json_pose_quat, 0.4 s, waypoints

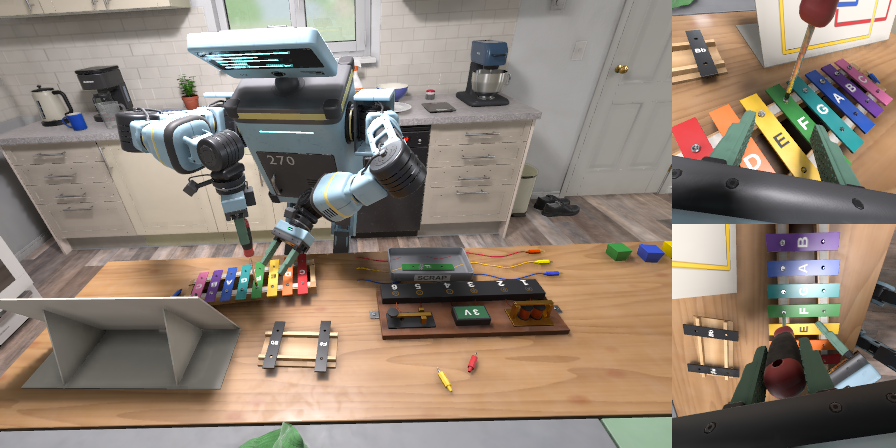R 490 1 207, 0 3 -100, -85 -53 -1, 32. L 432 33 71, 76 -36 -54, -43 -90 0, 60. Base. Camera 1067 397 637, -81 -23 -53, -24 97 -5
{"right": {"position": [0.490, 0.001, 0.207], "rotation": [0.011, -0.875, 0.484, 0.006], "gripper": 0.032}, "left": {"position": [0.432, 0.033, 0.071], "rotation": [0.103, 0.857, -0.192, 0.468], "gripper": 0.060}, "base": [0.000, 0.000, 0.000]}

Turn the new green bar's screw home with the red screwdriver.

{"right": {"position": [0.492, 0.002, 0.209], "rotation": [0.007, -0.983, 0.183, 0.005], "gripper": 0.000}, "left": {"rotation": [0.106, 0.858, -0.190, 0.466]}}
